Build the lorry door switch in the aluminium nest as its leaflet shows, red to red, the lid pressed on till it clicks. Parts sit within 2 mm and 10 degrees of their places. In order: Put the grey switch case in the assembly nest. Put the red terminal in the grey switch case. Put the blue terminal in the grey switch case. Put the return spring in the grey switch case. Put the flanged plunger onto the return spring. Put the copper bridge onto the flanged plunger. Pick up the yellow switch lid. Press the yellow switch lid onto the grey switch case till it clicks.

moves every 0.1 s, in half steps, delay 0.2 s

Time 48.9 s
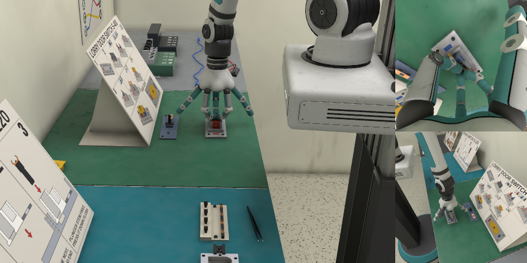C525 R514643585500600492499492400007t500489632i602467638m507510632r493509633l393465634e536485561

hold
Rt500497501
R500496500m499500500
R500488500
R503480499t500500501i501500500
R503478499t500501500i506498496l497499498
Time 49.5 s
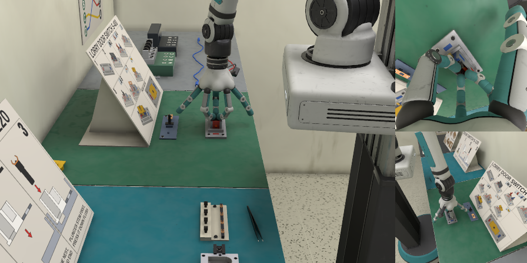C525 R513642585500600492499492400014t500485632i602467638m509512632r491512633l393465634e536485561

R501482498i507498494r501500500l496499496
R501490498l496499496
Ri504499497
Ri506498495
hold
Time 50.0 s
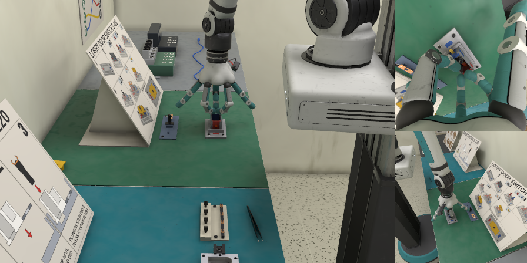C525 R513638585500600492499492400013t500485633i607466635m508512632r491512633l392465634e538482558

R497496501500506500500t500497500m503503500r498503500
R491490499500514500500t500496500i502499498r497503500
R480488501501528498500
R466490502502546497500
R453494503503564495500
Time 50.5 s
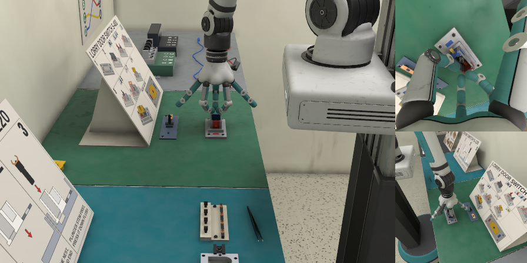C525 R512638585500600492494492400018t500483633i612464630m510514632r490514633l392465634e538482558

R443496504503576495500
R439498506505582496500
R440500504505584496500
R438498503504584498500
R438498503504584498500
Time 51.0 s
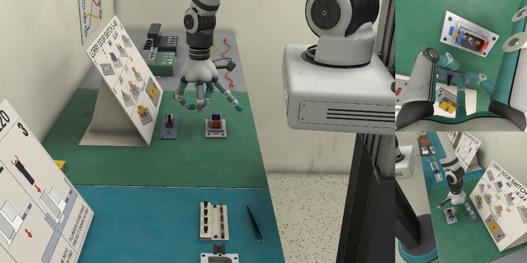C525 R499636586500600495439496421021t500481633i613463629m511515632r489515633l392465634e532483555

R443498504504580500500
R450500503504570500500
R461502501503556499500
R475504503502538501500
R487504501502520501500
